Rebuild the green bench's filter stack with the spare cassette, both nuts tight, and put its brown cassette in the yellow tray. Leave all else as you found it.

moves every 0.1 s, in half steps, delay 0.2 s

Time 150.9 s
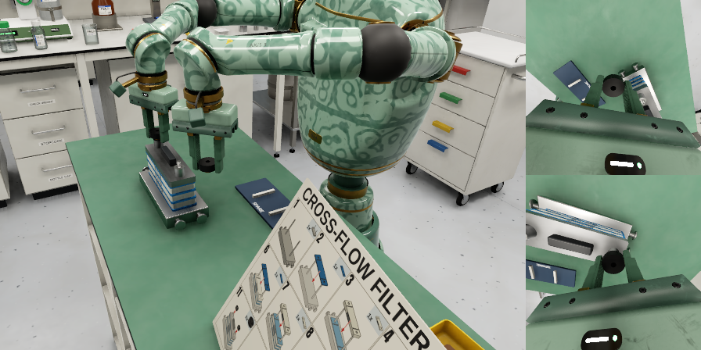C530 R441612481499600500421499561035e461550551 L478600429500600500403500524034e549539417

R504500503501624497500
R504500503501624497500
R504498503499622498500
R503498501501624497500
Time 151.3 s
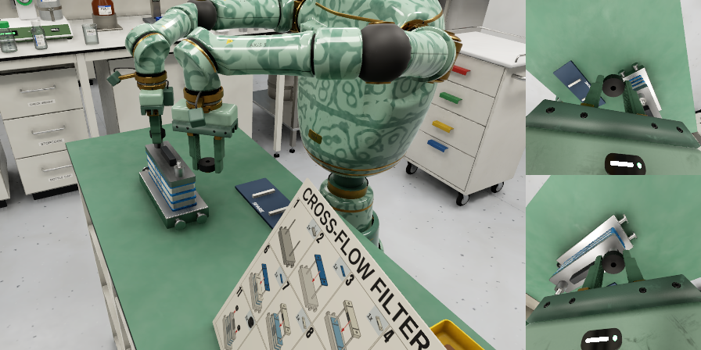C530 R441612481499600500497500600035e460553552 L478600429500600500403500524034e549539417

R503498501501624497500
R503498501502622499500
R503498501502622499500
R503498501501624497500
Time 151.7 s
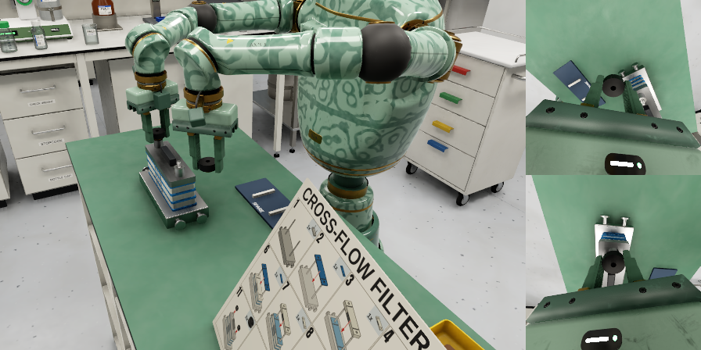C530 R441612482499600500575501566034e460556552 L478600430500600500403500524034e549539417

R503498501501622497500
R502498499501618497500e505524496
R502498499499582498500
R500498500499542498514
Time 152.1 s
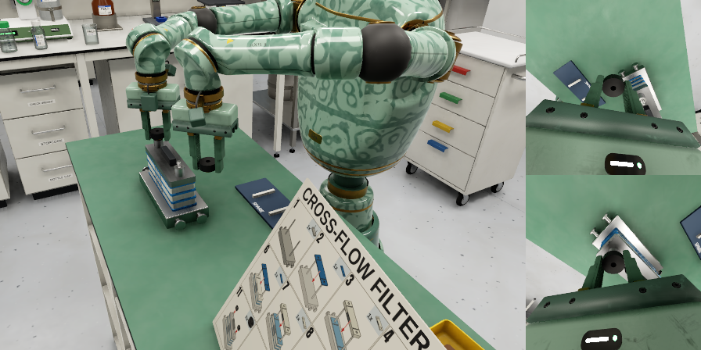C530 R442612482499600500599501484034e460559552 L478600430500600500403500524034e549539417

R500498500499514498513
hold
hold
R503500501498490501500
